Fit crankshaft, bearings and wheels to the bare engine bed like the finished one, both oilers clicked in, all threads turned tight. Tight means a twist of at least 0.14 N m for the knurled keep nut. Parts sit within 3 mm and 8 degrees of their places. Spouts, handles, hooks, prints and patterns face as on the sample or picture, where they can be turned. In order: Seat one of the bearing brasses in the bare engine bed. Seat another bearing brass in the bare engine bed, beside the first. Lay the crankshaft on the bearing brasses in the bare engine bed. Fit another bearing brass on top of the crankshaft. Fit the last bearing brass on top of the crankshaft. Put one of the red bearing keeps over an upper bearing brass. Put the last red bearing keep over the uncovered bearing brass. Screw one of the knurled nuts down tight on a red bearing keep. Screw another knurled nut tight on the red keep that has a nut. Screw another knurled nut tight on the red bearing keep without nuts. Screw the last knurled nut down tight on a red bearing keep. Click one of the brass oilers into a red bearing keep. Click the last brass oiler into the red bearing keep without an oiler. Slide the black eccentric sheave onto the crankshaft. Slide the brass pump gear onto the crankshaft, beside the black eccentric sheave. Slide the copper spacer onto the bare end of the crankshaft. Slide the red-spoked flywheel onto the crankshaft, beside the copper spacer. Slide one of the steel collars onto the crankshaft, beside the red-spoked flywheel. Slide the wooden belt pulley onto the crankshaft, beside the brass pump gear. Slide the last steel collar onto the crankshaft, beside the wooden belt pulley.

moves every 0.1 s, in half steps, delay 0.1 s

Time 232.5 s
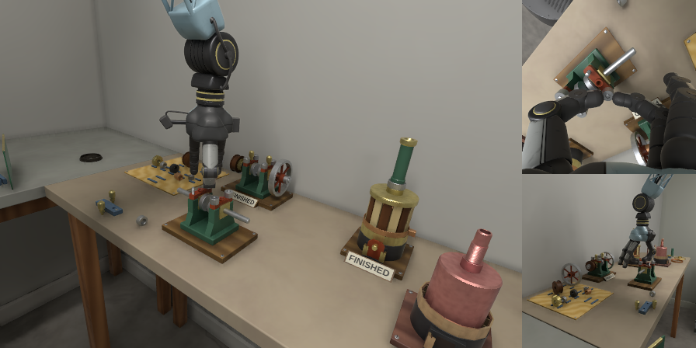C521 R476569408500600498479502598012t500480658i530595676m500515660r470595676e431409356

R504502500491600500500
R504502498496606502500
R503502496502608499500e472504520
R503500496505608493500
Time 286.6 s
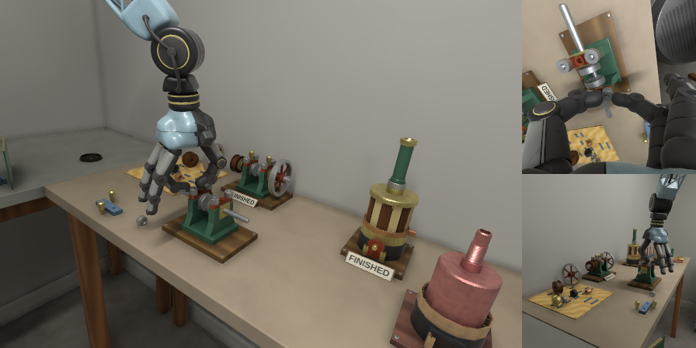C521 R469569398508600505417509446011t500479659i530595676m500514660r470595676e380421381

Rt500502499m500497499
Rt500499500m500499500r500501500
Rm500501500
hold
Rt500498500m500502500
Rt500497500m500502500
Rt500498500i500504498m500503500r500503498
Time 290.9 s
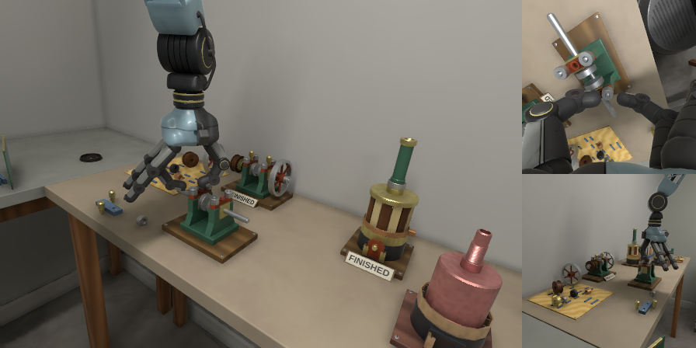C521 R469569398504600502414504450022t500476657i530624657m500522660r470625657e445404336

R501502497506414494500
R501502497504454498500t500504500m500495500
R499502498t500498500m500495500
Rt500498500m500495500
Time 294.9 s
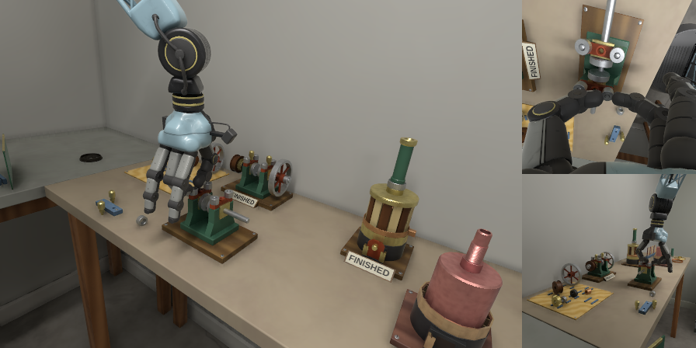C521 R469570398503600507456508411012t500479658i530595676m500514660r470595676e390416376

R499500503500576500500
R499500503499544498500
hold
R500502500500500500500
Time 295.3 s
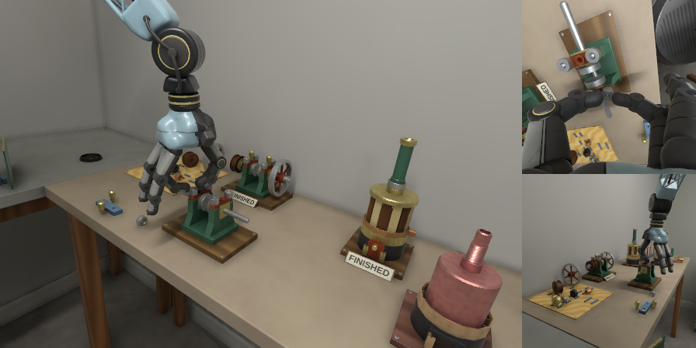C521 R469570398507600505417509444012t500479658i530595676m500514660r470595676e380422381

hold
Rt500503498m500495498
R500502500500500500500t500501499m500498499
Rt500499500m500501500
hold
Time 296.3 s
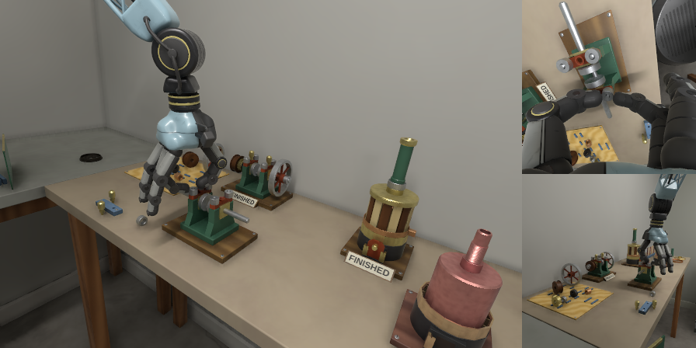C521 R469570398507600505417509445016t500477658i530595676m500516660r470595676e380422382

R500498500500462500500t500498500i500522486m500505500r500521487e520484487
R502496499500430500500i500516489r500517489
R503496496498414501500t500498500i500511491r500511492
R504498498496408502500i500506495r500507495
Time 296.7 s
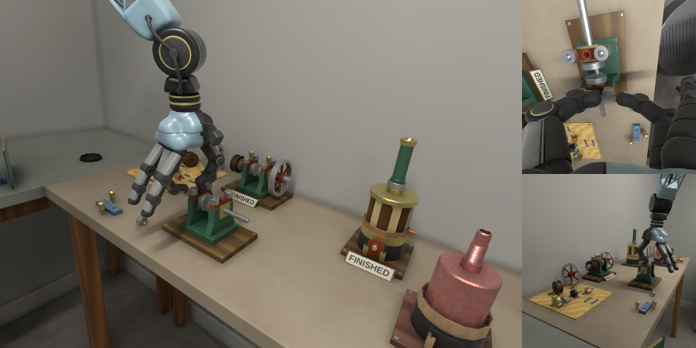C521 R469570398506600507435509424022t500476658i530618663m500521660r470617663e385418379

R503498501493402504500r500503497
R503498501489398501500i500502498
R503500501488396499500r500502498e524496494
R501506502489396497500r500505496
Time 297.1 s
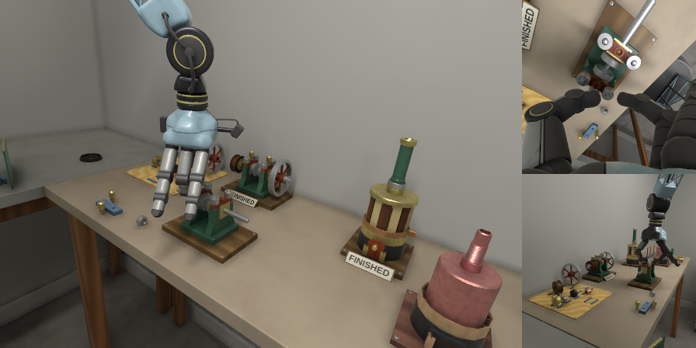C521 R470569398501600504492504400024t500475658i530624658m500522660r470622659e395414373

R501512502491396496500t500503500m500497500r500504496
R501514502494396497500t500505500m500495500
R501510502496416497500m500495500
R500506500499456498500t500499500m500495500
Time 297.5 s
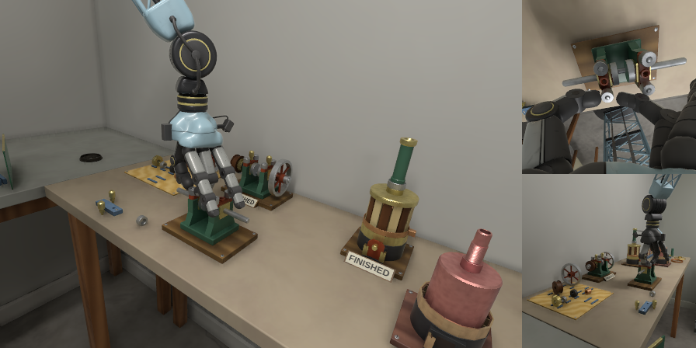C521 R470571398503600497573496431020t500477658i530624657m500520660r470624657e401412371

Rm500495500
R501502497t500504498i500498502m500490495r500497503
Rt500513494i500494505m500481488r500494505
Rt500519490i500493506m500473481r500493506
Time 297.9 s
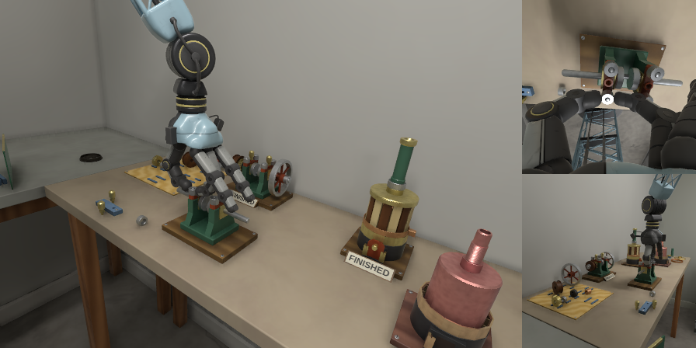C521 R470572398504600497585495448015t500477657i530624657m500516660r470624657e403411370

Ri500492506m500474482r500492506
Rt500519490i500492506m500473482r500492506
Ri500492506r500492506
Ri500492505r500492505
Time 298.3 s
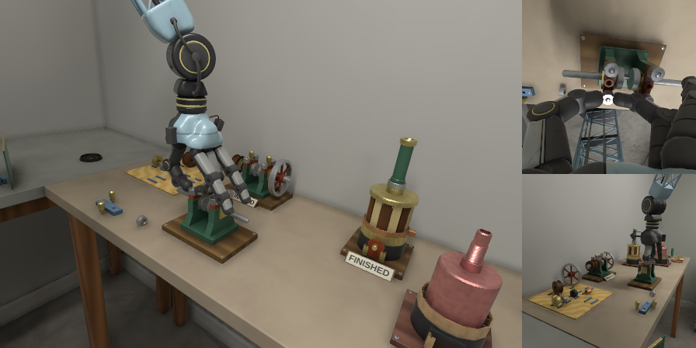C521 R470572398504600497585495447013t500479657i530615664m500516659r470615664e403411370

Ri500492505m500472482r500492505
Ri500492505r500492505
R501502497499510498500i500492505r500492505
R500502496499526498500i500492504r500492504
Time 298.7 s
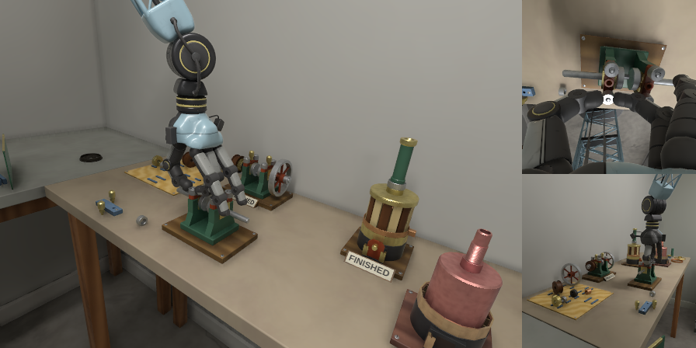C521 R470572398504600497585495447013t500480657i530607670m500516659r470607670e403411370

R500502496500540500500i500494503r500493503
R501502497500546500500i500495502r500495502
R499502498500548500500i500496502r500496502
R499502498499546498500
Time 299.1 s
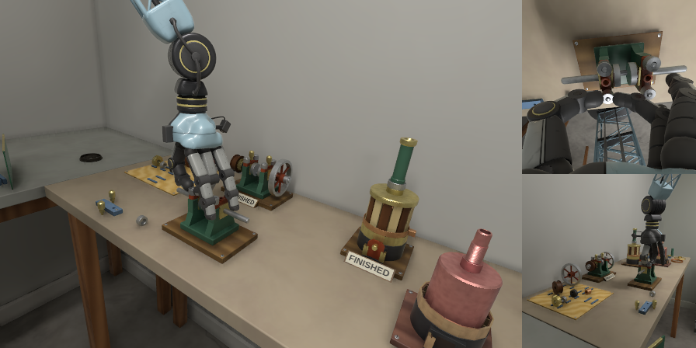C521 R470572398503600496570495428012t500479657i530597675m500515659r470597675e400413372

R499502498499546498500
R499502498500546500500
R499502498500548500500
R499502498500548500500
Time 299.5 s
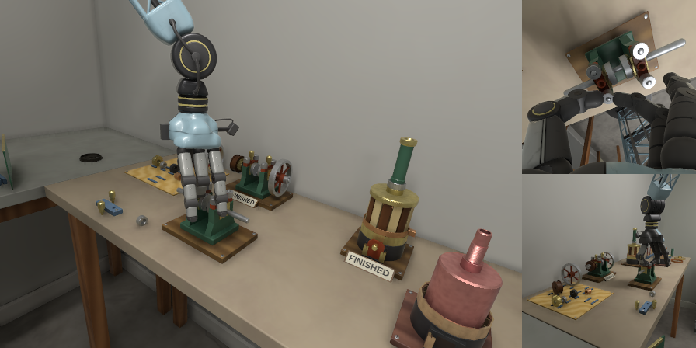C521 R470572398502600495546495411012t500480657i530595676m500516659r470594676e396416376

R499502498499546498500
R499502498499546498500e476522522
R499502498500538500500
R499502498500522500500
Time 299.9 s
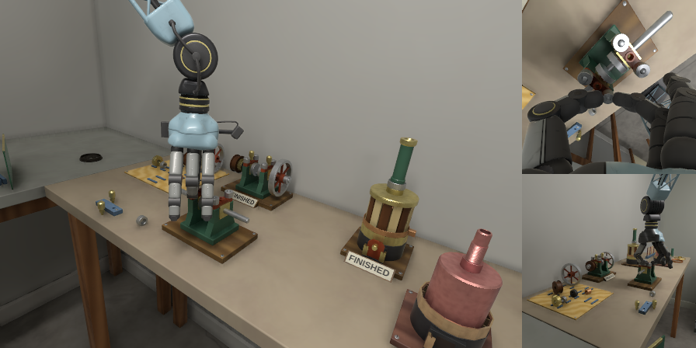C521 R470572398501600495515495401012t500480657i530595676m500515659r470594677e392419379

R502500499500496500500
hold
hold
hold
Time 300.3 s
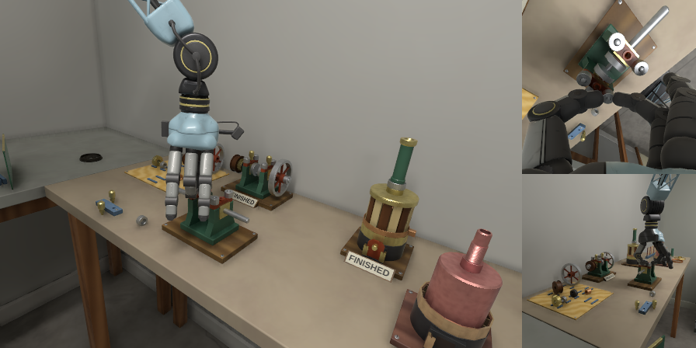C521 R470572398500600495509495401012t500480657i530595676m500515660r470594677e392419380

hold
Rt500514492m500478487
Rt500505498m500492497
Rt500499500m500499500
Rm500501500
Rt500499500
Rt500499500
Rt500498500m500501500
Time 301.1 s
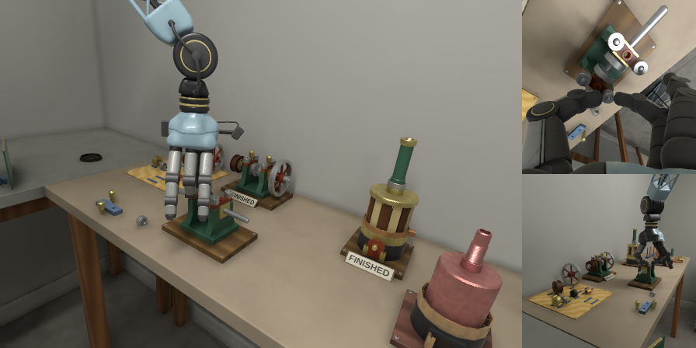C521 R470572398500600495508495400016t500478657i530595676m500517660r470594677e392419380

hold
R500498500500496500500t500498500m500501499
R502490499505466502500t500496500m500503499
R502484499510436501500t500496500
R504492498504422500500t500499500i500507497m500503500r500507497
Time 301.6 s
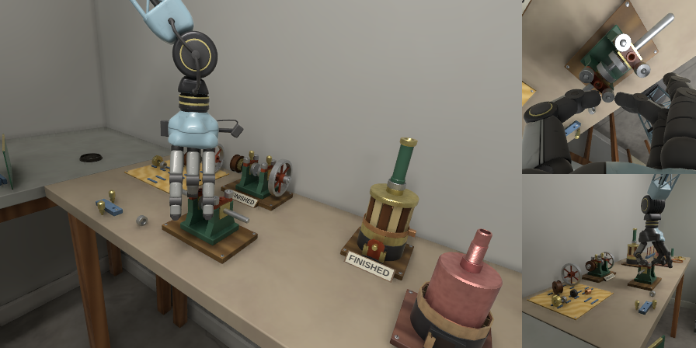C521 R470571398500600496518496402020t500476657i530595677m500519659r470594677e394417378

R500504500496418497500t500504501i500530480m500499501r500531480
R498514505494418497500t500507501m500496501r500529481
R501512502496424497500
R502508499499454498500t500505500m500495500
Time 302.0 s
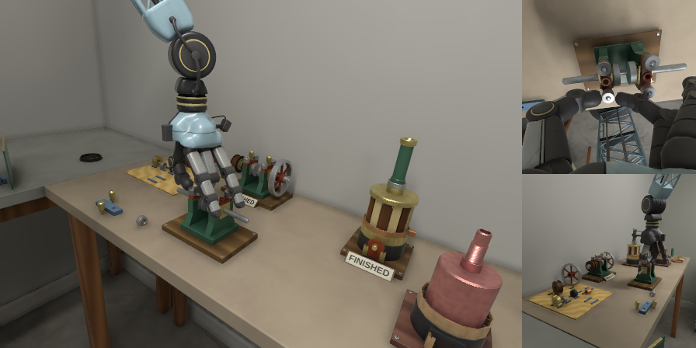C521 R470572398503600497576495435017t500478658i530620660m500519660r470621660e400412371

R499504498499484498500t500500499m500499499
Rt500506496i500498502m500489494r500497502
R501502497t500513492i500495504m500478486r500493506
R501502497500506500500t500517490i500492506m500471481r500492506
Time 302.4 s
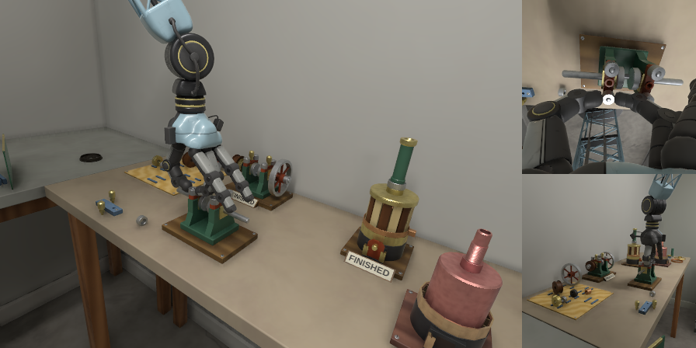C521 R470572398505600497584494447015t500479657i530624657m500518660r470623658e402412370

R501502497500518500500i500492506m500473482r500492506
R501500497500532500500t500518490i500492506m500472482r500492506
R501502497500540500500i500492505r500492505
R501502497500542500500i500492505r500492505
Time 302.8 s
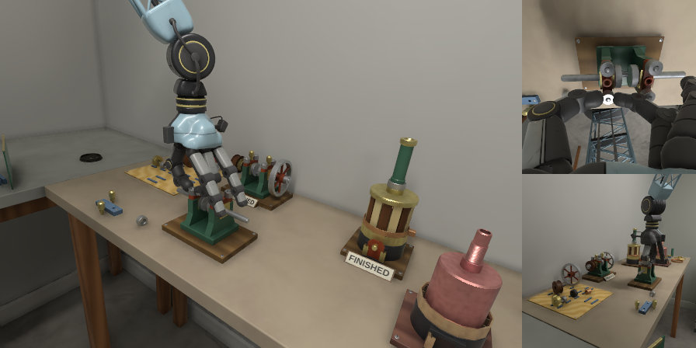C521 R470572398504600496575494434013t500480657i530614665m500516659r470613666e401413371

R501502497500542500500i500492505m500473483r500492505
R499502498500542500500i500494504r500492505
R499502498499542498500i500494504r500492505e476516520
R499502498499540498500i500494504r500492504
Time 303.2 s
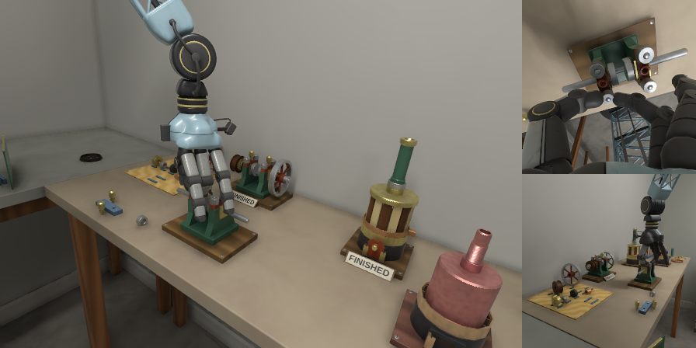C521 R470572398503600496556495417013t500480657i530605670m500516659r470604672e398415374

R500500500500494500500i500493504
Ri500493504
Ri500494503m500472482r500498501
hold
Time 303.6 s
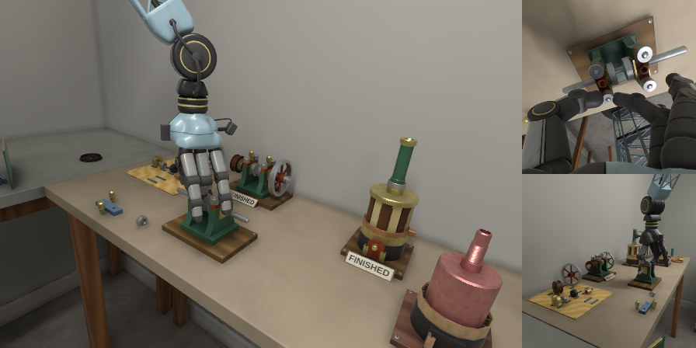C521 R470572398503600495554495416012t500480657i530597675m500516659r470596676e397415375

hold
Rt500514492m500478487
Rt500505498i500501500m500492497
Rt500499500m500499500r500501500
Rm500501500
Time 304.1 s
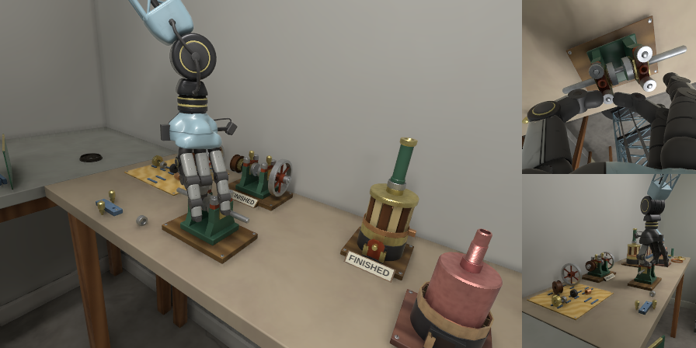C521 R470572398503600495553495416014t500479657i530596676m500516660r470595676e397415375

Rt500499500
hold
Rt500498500m500501500
hold
R500498500501498502500
R502490499504484503500t500497499m500503499
R501482497506468503500t500498500
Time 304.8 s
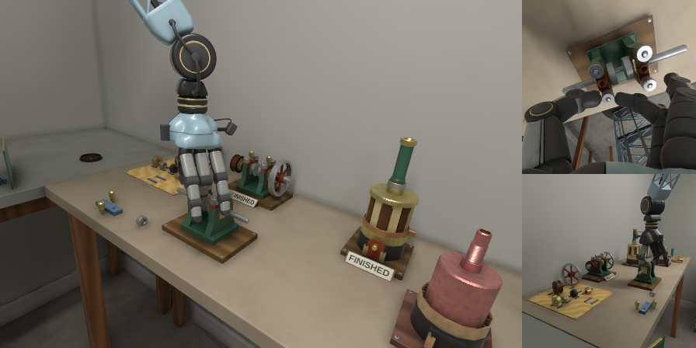C521 R470572398502600495553495415019t500476657i530596676m500519660r470596676e397415375

R501490497503462501500t500499500i500505497m500503500r500505497
R500502500499462498500t500503501i500529481m500499501r500528481
R499512503496462497500t500506501m500496501
R500512500498464496500
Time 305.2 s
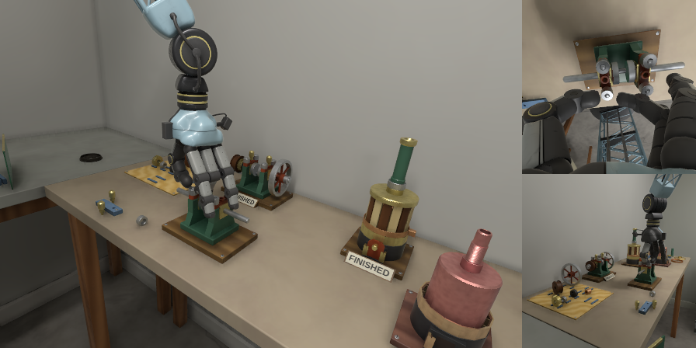C521 R470570398502600498573497432023t500475657i530604672m500521660r470604672e401411370

R502508499499476498500t500505500m500495500
Rt500499500m500499500
Rt500505497i500498501m500489494r500498502
Rt500512493i500495504m500479487r500493506
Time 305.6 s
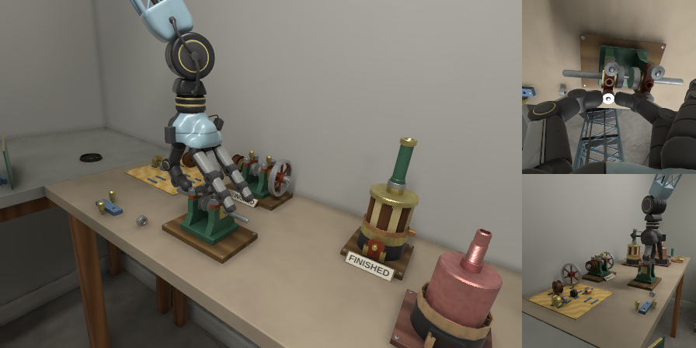C521 R470572398504600497584495446016t500479658i530624657m500518661r470624658e403411369

R501502497500504500500t500518490i500493506m500472481
R499502498500518500500i500492506m500474483r500492506
R501502497500532500500t500518490i500492506m500473483r500492506
R501502497500540500500i500492506r500492506
